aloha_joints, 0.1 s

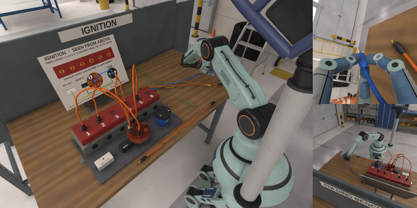R joints 35 58 70 -63 80 -44, 315 -522 937, -68 -63 -37, 30 23 -93, 12, tips 0 -17 147, 10 5 147, -12 7 148. Torso joints 275. Base. Camera 31 580 1621, 43 -58 -69, -80 -60 1
[0.611, 1.011, 1.229, -1.093, 1.394, -0.763, 0.08, 0.000, -0.017, 0.147, 0.010, 0.005, 0.147, -0.012, 0.007, 0.148, 0.275, 0.000, 0.000, 0.000]

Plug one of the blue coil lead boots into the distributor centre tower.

[0.637, 0.957, 1.160, -1.073, 1.422, -0.816, 0.00, 0.000, -0.006, 0.142, -0.005, -0.003, 0.138, 0.005, -0.003, 0.139, 0.275, 0.000, 0.000, 0.000]
